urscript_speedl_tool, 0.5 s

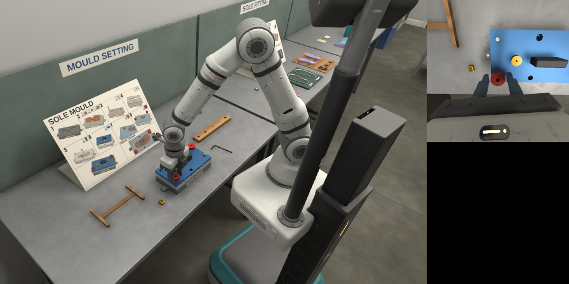R -92 805 749, 0 100 0, 53 0 85, 40. Base. Camera 885, 4 64 77, 100 -6 0

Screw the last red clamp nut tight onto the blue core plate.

speedl(in_tool([-0.001, 0.000, 0.001, 0.00, 0.00, -0.28]), a=5)
rq_move(255)
set_base([0.000, 0.000, 0.000])
